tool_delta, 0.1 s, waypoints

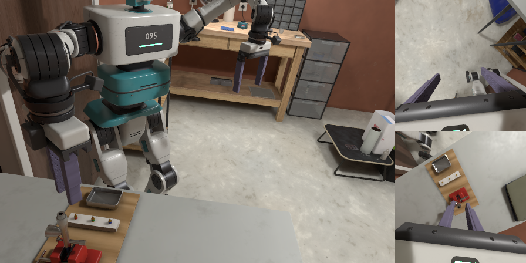R -205 400 394, 1 100 0, 76 0 -66, 32. L 238 401 1026, 0 100 0, -73 0 -69, 128. Camera 629, 5 52 85, 99 -10 0

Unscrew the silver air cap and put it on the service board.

R479497500500499512500 L500500500
